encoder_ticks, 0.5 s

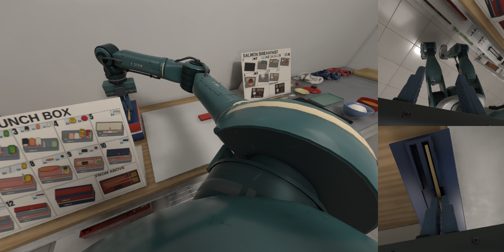R joints 90 37 -80 64 -94 99 59, 582 -283 130, 0 1 -100, -53 -85 -1, 5. L joints 122 77 -92 132 -55 93 -126, 282 234 221, -4 -27 -96, -12 -95 28, 50. Torso joints 360. Base. Head -53 42. Camera 80 -67 445, 45 -59 -67, -80 -60 0
3076,2472,1139,2781,980,3175,2716,5,3433,2924,996,3555,1424,3108,610,50,360,0,0,2048,1444,2526

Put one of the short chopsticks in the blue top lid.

3068,2474,1137,2784,977,3167,2713,11,3434,2924,996,3555,1424,3108,610,50,360,0,0,2048,1444,2526
